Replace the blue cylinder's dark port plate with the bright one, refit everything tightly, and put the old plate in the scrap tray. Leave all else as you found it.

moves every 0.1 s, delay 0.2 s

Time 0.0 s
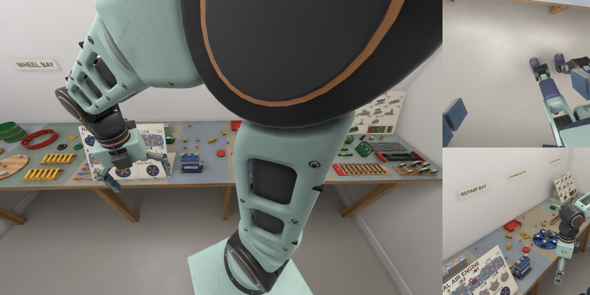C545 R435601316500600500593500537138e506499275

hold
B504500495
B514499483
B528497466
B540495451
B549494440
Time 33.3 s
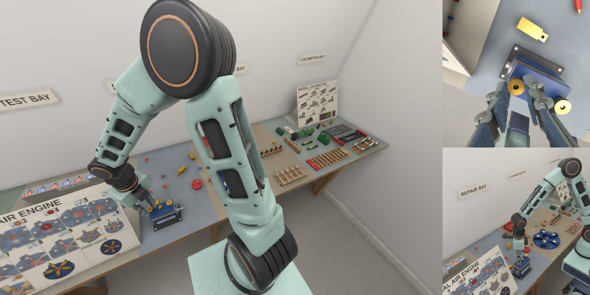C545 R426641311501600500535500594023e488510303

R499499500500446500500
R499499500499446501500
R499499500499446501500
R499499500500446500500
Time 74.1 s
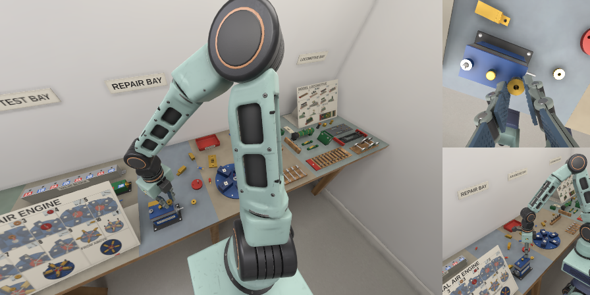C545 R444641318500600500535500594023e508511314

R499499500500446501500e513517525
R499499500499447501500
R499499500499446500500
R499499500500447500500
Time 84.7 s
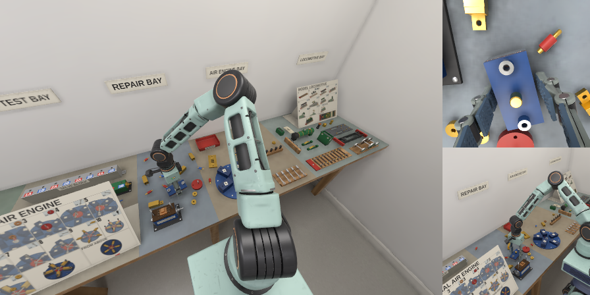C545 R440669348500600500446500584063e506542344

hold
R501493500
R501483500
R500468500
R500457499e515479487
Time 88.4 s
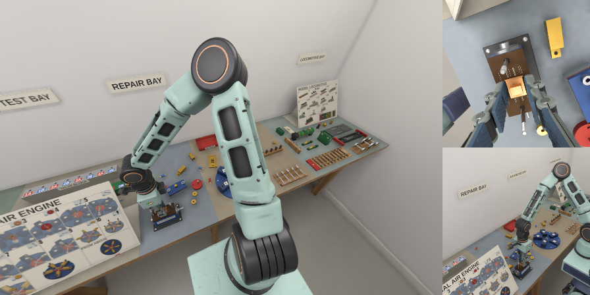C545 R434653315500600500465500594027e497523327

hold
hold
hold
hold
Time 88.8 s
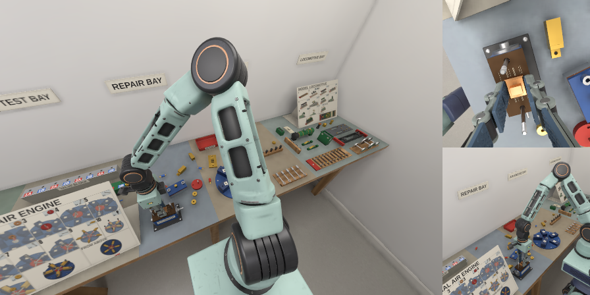C545 R434653315500600500465500594026e497523327

R500492500
R501483500
R502470500
R504460502e525483486
R511462506e529484487
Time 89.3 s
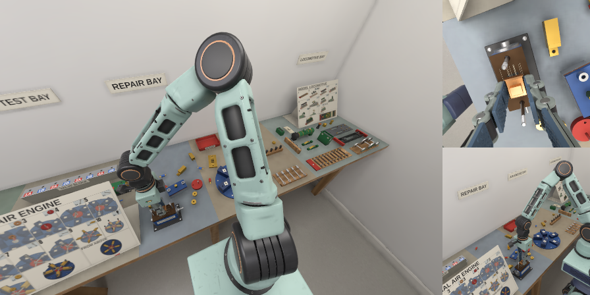C545 R435646315500600500465500594026e501519323

R521471510e532486487
R533482516500499500500e537488486
R544492521e541492487
R550498525
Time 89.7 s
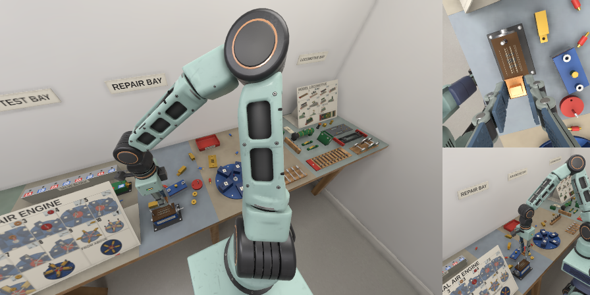C545 R441634318499600500465500594026e512514318

R552500526500499499500
R552502526
R550505524
R542514521
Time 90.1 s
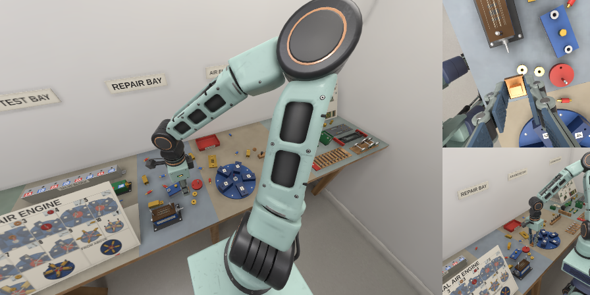C545 R466633329499600500464500593026e535511310

R532524516500499499500e515510508
R519538510e501514522
R510549505e488517532
R503553502e480520537
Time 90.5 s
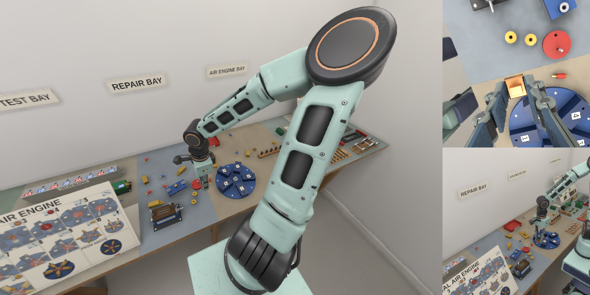C545 R480640336500600499463500593026e543513311

R501550501e478522536
R500539500e481519527
R499526499e486514518
R500516499
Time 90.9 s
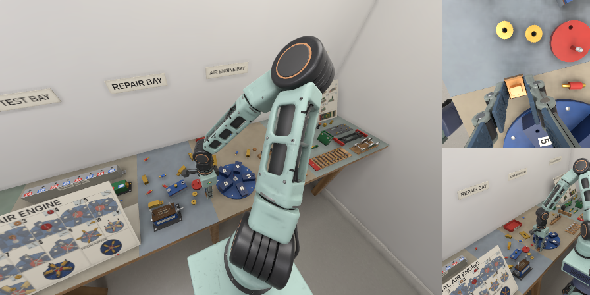C545 R482663337500600499462501593026e537523326

R500511500
R500506500
R500502500500500500516
hold
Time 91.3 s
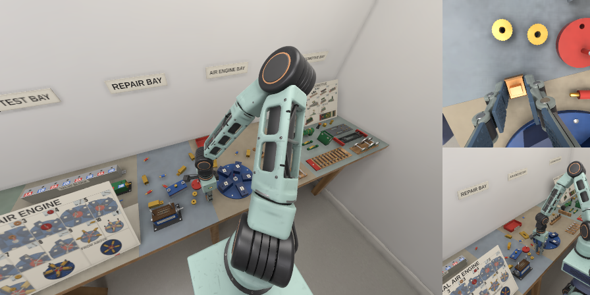C545 R482669337500600500463500593026e532528332

hold
hold
hold
hold
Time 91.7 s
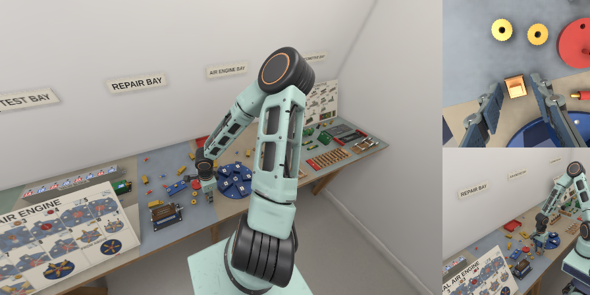C545 R482670337500600500463500593042e532528333

R500491500
R500480500
R500464500
R499451500e519473463
R496445497e520475460
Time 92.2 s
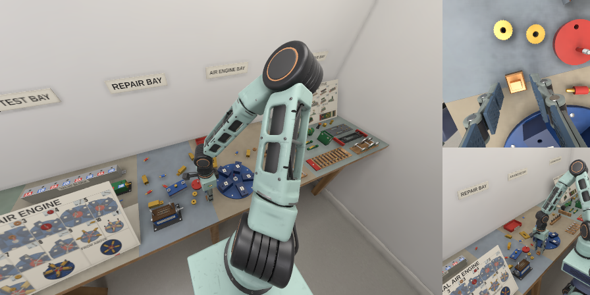C545 R482661337500600500463500593042e535522325

R491445495e515478462
R479455490e502484474
R467468484499500500522e488490489
R455482478e473494502
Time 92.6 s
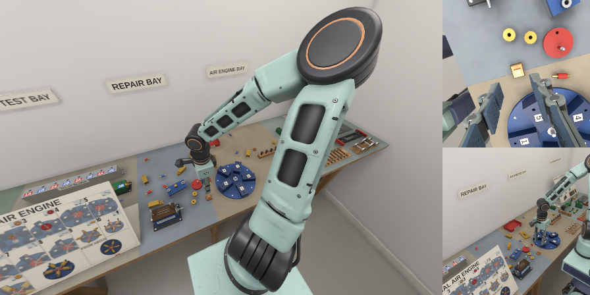C545 R477638335500600500463500593042e540512310

R447492474e462498511
R443498472e456502515
R443501472e454506516
R450508475e456510517
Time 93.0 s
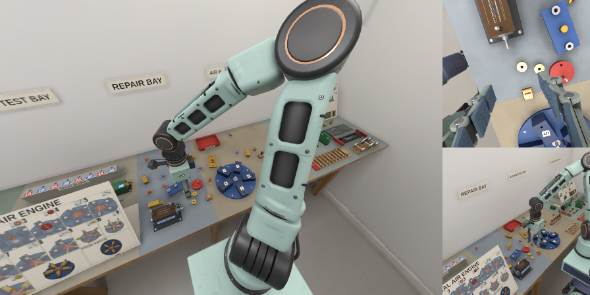C545 R455633324501600500463500593064e524510313

R457517479500500501500e457514518
R470530486e461517518
R481539491e465520518
R492537496
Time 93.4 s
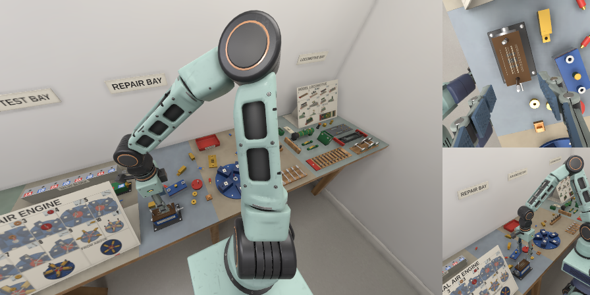C545 R438638316501600500463500593064e509514319

R498530499
R501520500
R501513500
R500506500
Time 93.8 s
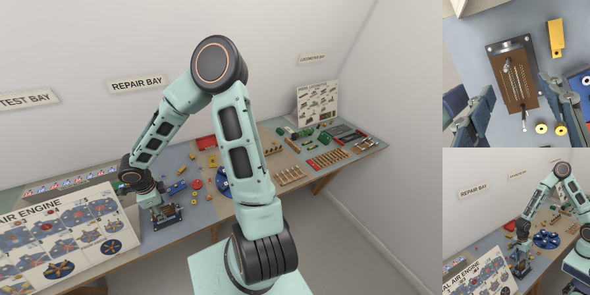C545 R435654314500600500463500593064e496523326

R500502500500500500474
hold
hold
hold
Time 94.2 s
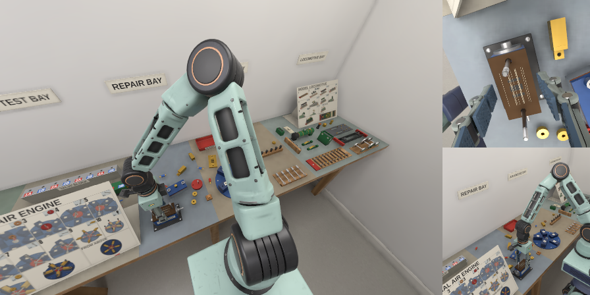C545 R435656314500600500463500593052e495523326

hold
hold
hold
hold
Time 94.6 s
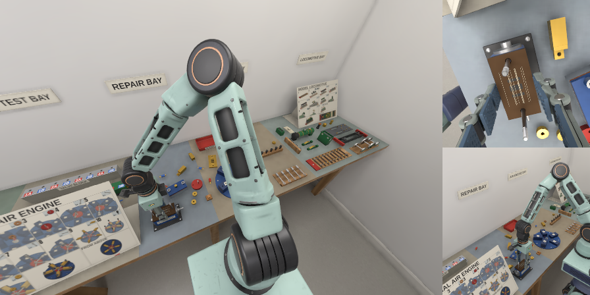C545 R435656314500600500463500593050e495523326

R500494500
R500486500
R500474500
R499464500
R500460500e521485487
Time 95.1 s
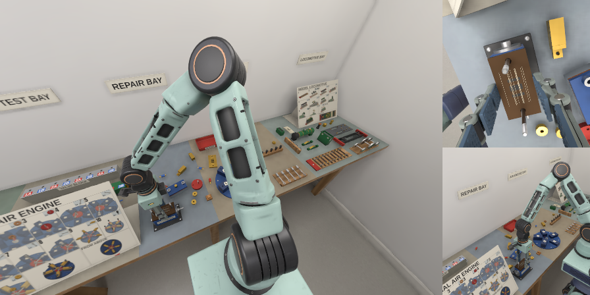C545 R435652314500600500463500593050e498520324

R500462500e520487488
R500472500
R500482500
R500492499
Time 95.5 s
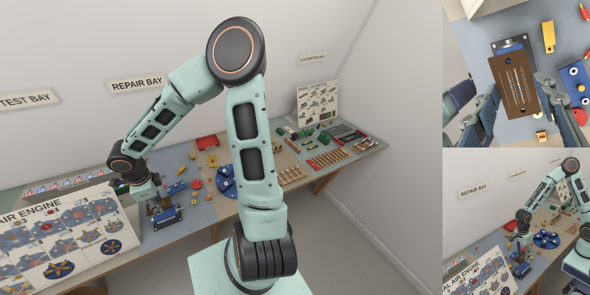C545 R435637315500600500463500593050e505515319

hold
hold
hold
hold
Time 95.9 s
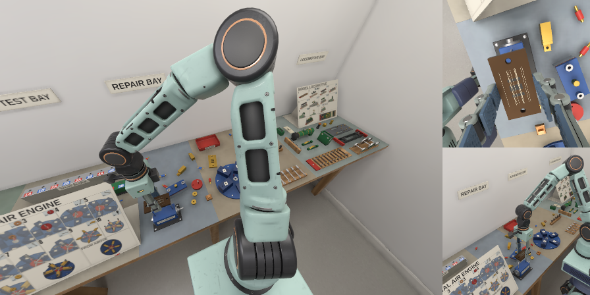C545 R435633314500600500463500593050e507514317

B499495500
B499487500
B499480500
B500478500
B500482500
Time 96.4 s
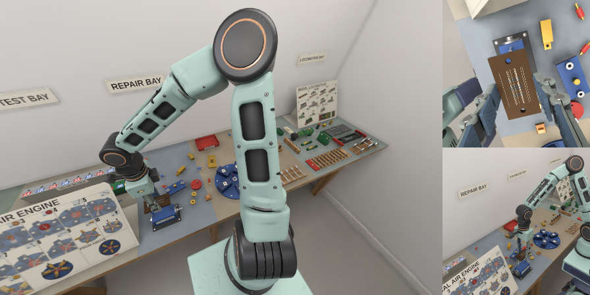C545 R435633314501600500463500593050e509514318

R499499500 B500491500
hold
hold
hold
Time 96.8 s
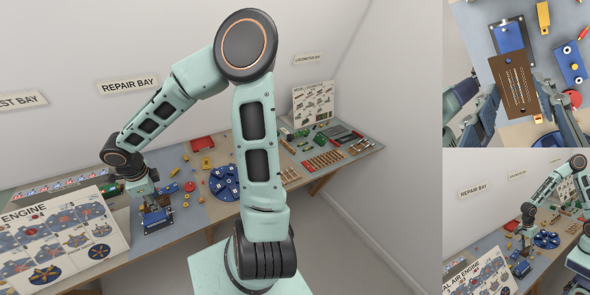C545 R435633314500600500463500593050e507514317

hold
hold
hold
R502499508
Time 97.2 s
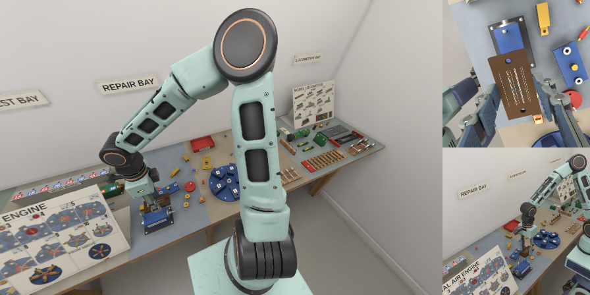C545 R435633314500600500463500593050e507514317

R505499520
R509499536
R512499550
R514499558
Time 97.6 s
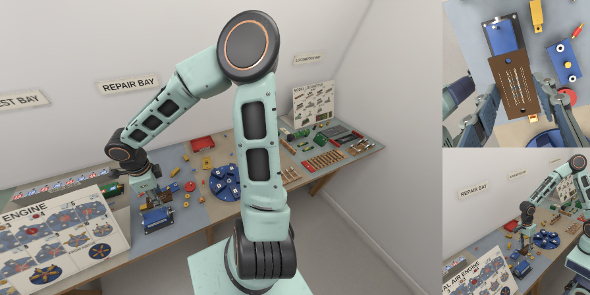C545 R437633323500600500463500593050e510515320

R515499561e518515519
R515499563e517517520
R515499562e514517519
R515499562
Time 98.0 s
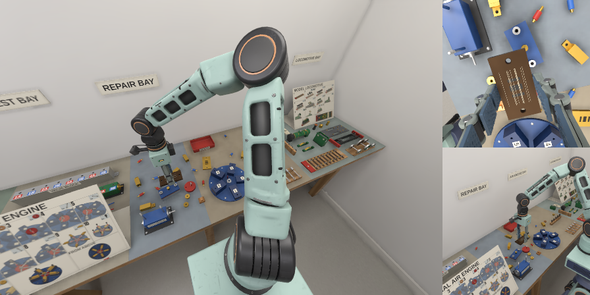C545 R444633349500600499463501593050e518522328

R515499562
R515499562
R515499561
R515499562e501526519
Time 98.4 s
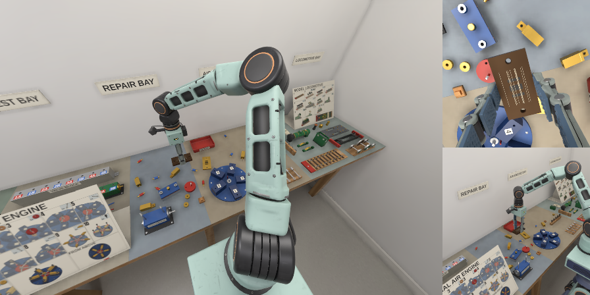C545 R451633376501600499463501593050e522531337

R514499563
R514499563
R514499562
R514500561502500501500
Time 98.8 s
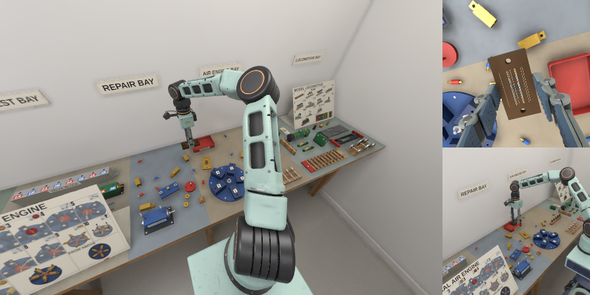C545 R458633400501600499463502593050e522540343

R512502558
R510512549
R507524539
R504538524
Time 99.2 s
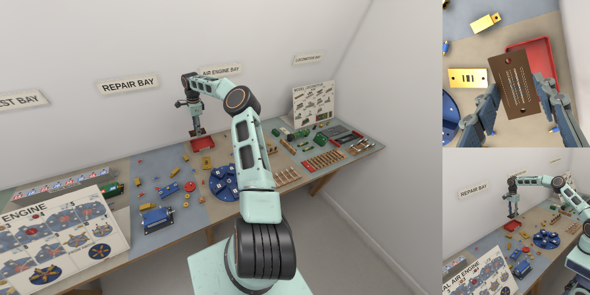C545 R466635427500600499463501593050e510560353

R501546512
R499539504
R498525501
R499511500
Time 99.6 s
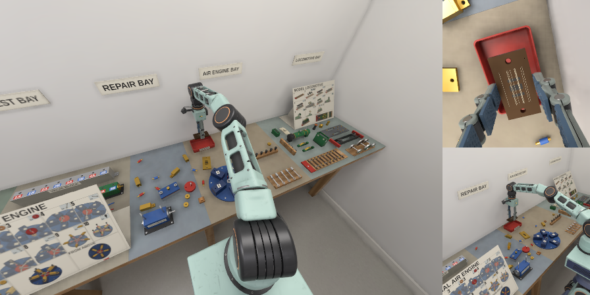C545 R467651434500600500463501593050e504572355

hold
hold
hold
hold
hold
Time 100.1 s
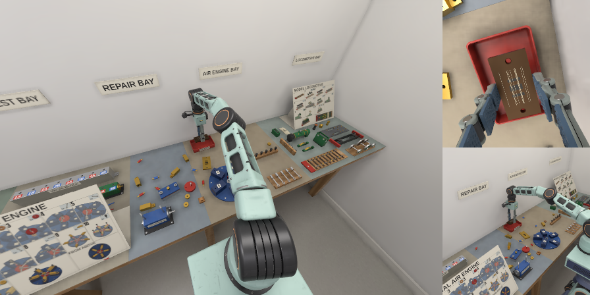C545 R467656434500600500463500593050e504575356

R499498499
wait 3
R502503498
R503509495e509501503
R503516495e509505503
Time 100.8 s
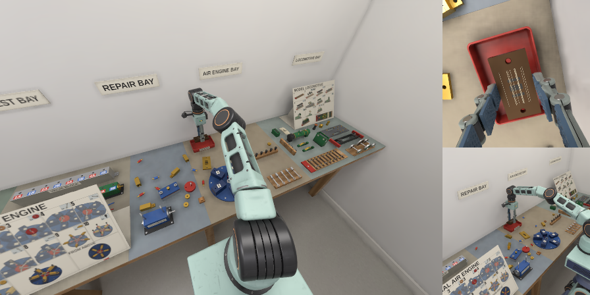C545 R467656434500600500463500593050e505575356

R502521497e505509503
R500519498
R500515500500500500500
R501510500
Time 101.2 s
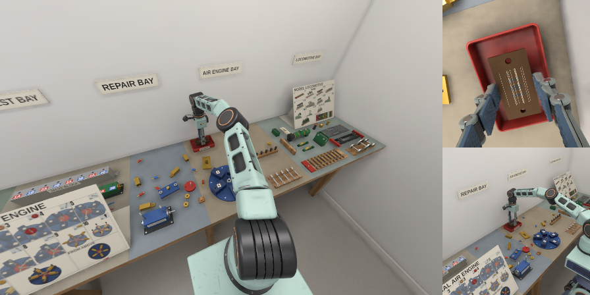C545 R468664432500600500463500593050e508577356

R500507500
R500502500
R500500500500500500510
R500500500500500500507
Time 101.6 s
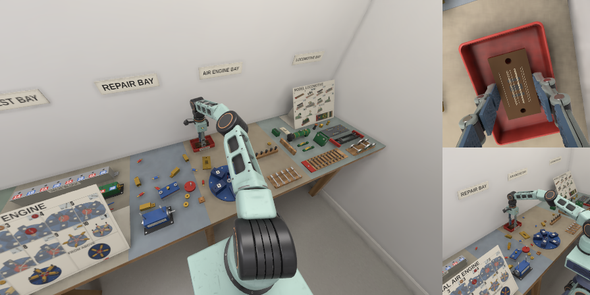C545 R468668432500600500463500593050e507579356

hold
hold
hold
hold
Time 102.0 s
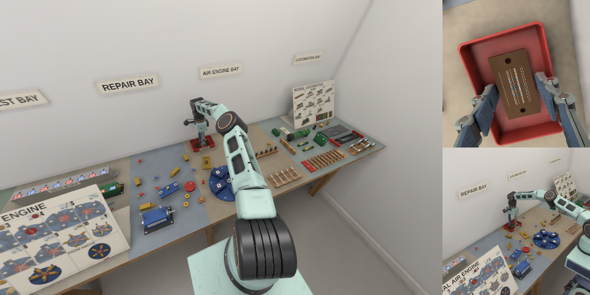C545 R468668433500600500463500593057e507579357

hold
R500493500
R500483500
R500467500
R500456499
R500447497500503500500
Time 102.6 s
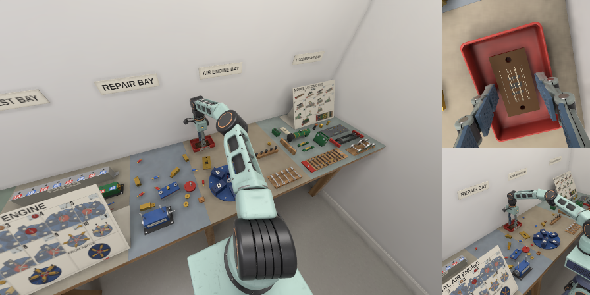C545 R468665433500600500463500593057e507577356

R502446493500508500500
R504452485499520500500e517464491
R507464476499533500509e524461490
R508479470499541500500e526461486
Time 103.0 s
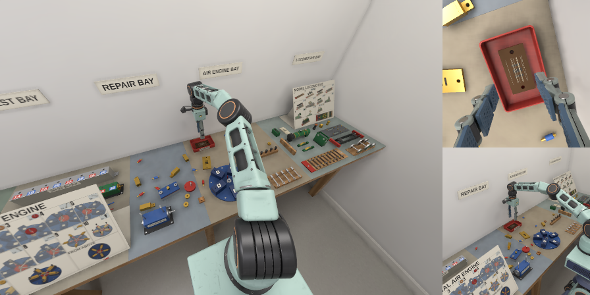C545 R468644431500600501468500595057e509565354

R508489466499546500500e524462483
R508495465499548500500e519465482
R509498465499549500500
R509501465499549500500
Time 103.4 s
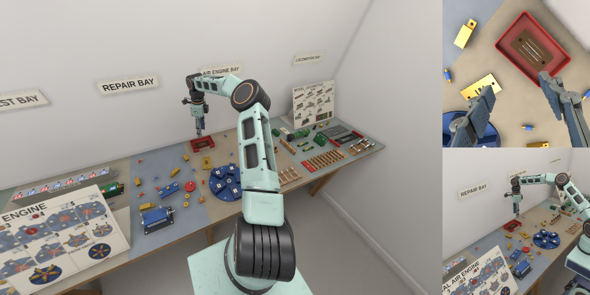C545 R471633417500600501534499594066e522544346

R508503465499548501500
R508511467499545501500
R508520470498542500500e500485487
R505534479498530500500e498499499
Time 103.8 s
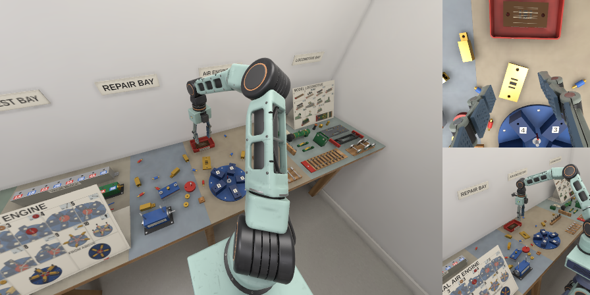C545 R474633404500600501583500555066e524532338

R503546488499519500500e496510509
R501551495e495518516
R500547498500502500500e495522517
R500537500
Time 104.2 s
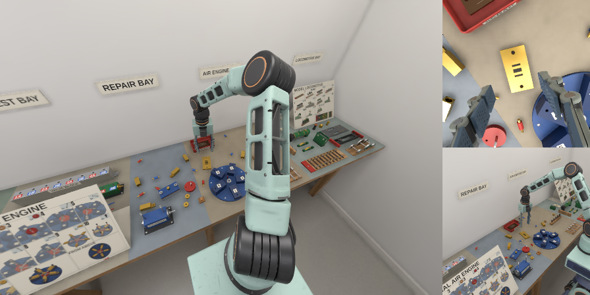C545 R477650394500600500600500510066e523533338

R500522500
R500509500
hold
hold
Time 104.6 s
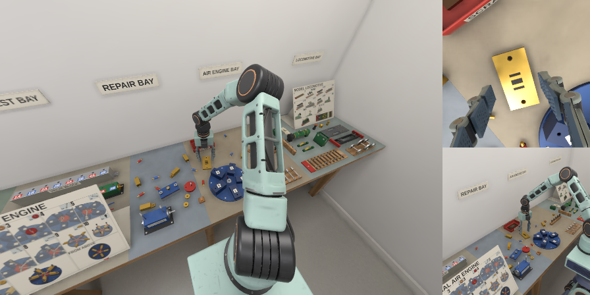C545 R477664393500600500600500509066e521538342

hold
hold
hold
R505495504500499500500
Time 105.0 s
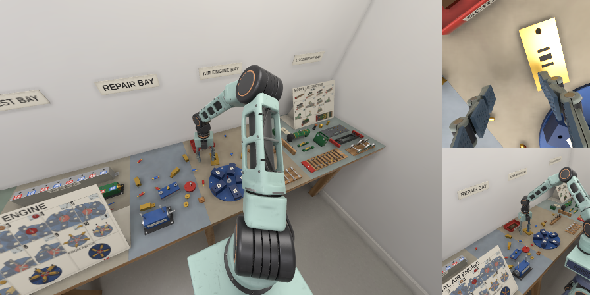C545 R477664393500600500600500509066e521538342

R512491508500498500500
R521493513500497500500
R526498517500497500500
R522505514500497500500
